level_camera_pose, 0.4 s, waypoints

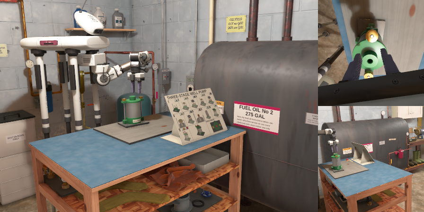R -153 311 1881, 0 100 0, 78 0 -62, 42. Base. Camera 542, 0 21 98, 100 1 0
R462578720500600500578500438042 B500500500

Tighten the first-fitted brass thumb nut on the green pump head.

R468585725500600500600500499042
